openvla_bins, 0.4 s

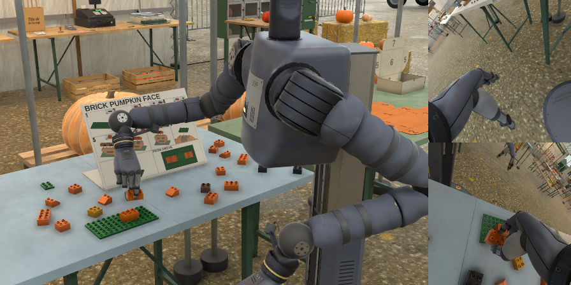R -242 151 1551, 0 94 34, 31 32 -90, 14, tips 15 26 124, 15 66 125, 7 45 63, -10 42 56, -22 42 51. L 71 387 1083, 6 93 36, 97 -14 21, 96, tips 15 12 123, 21 -106 124, 4 -106 125, -13 -107 122, -28 -104 102. Base. Camera 1523, 0 -94 -34

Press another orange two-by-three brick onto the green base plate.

98 148 68 127 62 105 0 131 157 116 134 100 115 128 128 128 128 128 128 128 128 128 128 128 128 128 128 128 255 128 128 128 128 128 128 128 128 128 128 128 128 128 128 128 128 128 128
